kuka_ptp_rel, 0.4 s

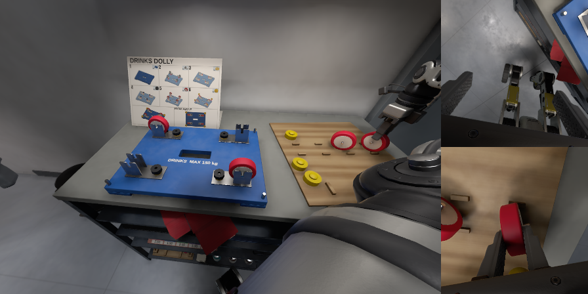R joints 50 106 -73 48 113 -81 -45, 138 -766 935, 0 0 -100, -23 -97 0, 24. L joints 120 48 -89 112 118 -103 68, 359 179 1108, 0 0 -100, 0 -100 0, 110. Torso joints 380. Base. Head -34 42. Camera 109 -47 1260, 62 -42 -67, -56 -83 0

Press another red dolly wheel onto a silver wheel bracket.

R: PTP_REL {A1 -2.07, A2 4.07, A3 11.41, A4 6.58, A5 -4.75, A6 -7.11, A7 0.48}
R: GRIP(0.3)
L: PTP_REL {A1 -0.02, A2 0.03, A3 -0.01, A4 -0.01, A5 -0.02, A6 0.01, A7 -0.05}
